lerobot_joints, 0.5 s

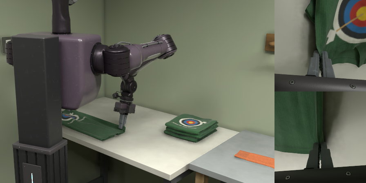R joints 98 22 -125 92 -58 20 -90, 434 -90 811, -23 9 -97, 91 -33 -25, 3. L joints 88 14 -135 36 -75 36 3, 582 304 809, -23 9 -97, -91 33 25, 4. Torso joints 710. Base. Camera -1099 -752 1422, 91 34 -25, 36 -93 2
{"right_j1.pos": 97.8, "right_j2.pos": 21.7, "right_j3.pos": -124.6, "right_j4.pos": 92.4, "right_j5.pos": -57.7, "right_j6.pos": 19.9, "right_j7.pos": -89.7, "right_grip.pos": 3, "left_j1.pos": 88.3, "left_j2.pos": 14.1, "left_j3.pos": -134.9, "left_j4.pos": 35.8, "left_j5.pos": -75.1, "left_j6.pos": 35.7, "left_j7.pos": 2.6, "left_grip.pos": 4, "t1.pos": 710.3, "forward.pos": 0.0, "left.pos": 0.0, "turn_left.pos": 0.0}

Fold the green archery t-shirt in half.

{"right_j1.pos": 97.2, "right_j2.pos": 21.1, "right_j3.pos": -125.1, "right_j4.pos": 90.3, "right_j5.pos": -57.7, "right_j6.pos": 21.0, "right_j7.pos": -91.0, "right_grip.pos": 0, "left_j1.pos": 85.4, "left_j2.pos": 8.5, "left_j3.pos": -141.6, "left_j4.pos": 26.7, "left_j5.pos": -75.1, "left_j6.pos": 43.6, "left_j7.pos": 0.5, "left_grip.pos": 2, "t1.pos": 710.3, "forward.pos": -0.2, "left.pos": 0.0, "turn_left.pos": 0.0}
